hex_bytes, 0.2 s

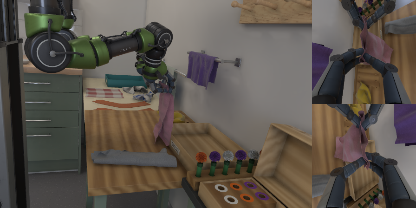R 65 213 947, 49 69 53, 74 -65 18, 0, tips 0 -4 142, 12 6 145, -12 6 145. L 44 213 1033, 65 60 -48, -74 65 -18, 0, tips 0 5 142, 12 -8 145, -12 -8 145. Camera 455, 3 28 96, 99 -10 0

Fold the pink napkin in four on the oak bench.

83389E78A78B8067D4FFF80080080080080080080080080085076579E85E804842FFF800800800800800800800800800
